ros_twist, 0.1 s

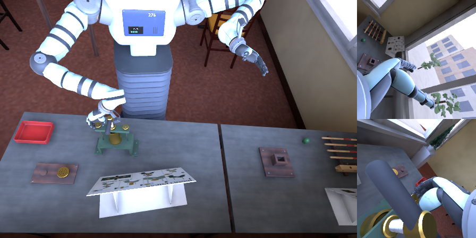R 420 -242 237, 0 0 -100, 3 -100 0, 20, tips 12 23 104, 20 55 105, 5 56 105. L 457 362 617, 94 -28 17, -33 -88 35, 81, tips 13 10 103, 18 -89 104, 3 -89 105. Base. Camera 954 -74 1094, -52 21 -83, 18 98 13

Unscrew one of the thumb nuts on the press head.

right_twist: {linear: {x: -0.001, y: 0.002, z: 0.005}, angular: {x: -0.05, y: -0.03, z: 0.15}}
right_gripper: {position: 0.005}
right_thumb: {thumb_x: 0.000, thumb_y: 0.000, thumb_z: 0.000}
right_index: {index_x: 0.000, index_y: 0.000, index_z: 0.000}
right_middle: {middle_x: 0.000, middle_y: 0.000, middle_z: 0.000}
left_twist: {linear: {x: 0.000, y: 0.000, z: 0.000}, angular: {x: 0.00, y: 0.00, z: 0.00}}
left_gripper: {position: 0.081}
left_thumb: {thumb_x: 0.000, thumb_y: 0.000, thumb_z: 0.000}
left_index: {index_x: 0.000, index_y: 0.000, index_z: 0.000}
left_middle: {middle_x: 0.000, middle_y: 0.000, middle_z: 0.000}
cmd_vel: {linear: {x: 0.000, y: 0.000}, angular: {z: 0.00}}
